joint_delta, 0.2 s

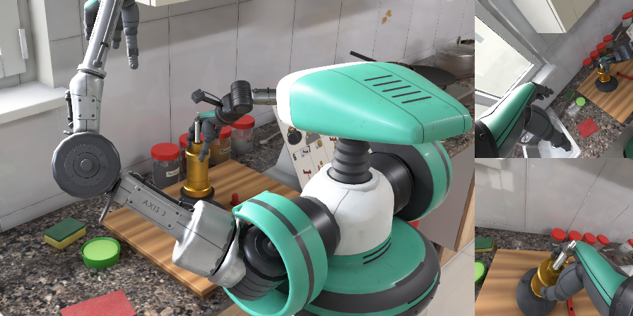R joints 97 51 -91 104 59 -70 90, 573 -157 256, 13 29 -95, 91 -41 0, 64, tips 16 6 124, 24 85 125, 7 86 125, -9 40 59, -21 40 54. L joints 125 38 -55 81 91 -115 30, 402 182 633, 0 -1 -100, -96 29 0, 96, tips 15 12 123, 21 -106 124, 4 -106 125, -13 -107 122, -28 -104 102. Torso joints 341. Base. Camera -456 780 972, 61 -64 -47, -71 -70 4

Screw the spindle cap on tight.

R471536534443665636151503t500498500i500503500m499501500r500500502l500500502 L500500500499500500499500 B500500500
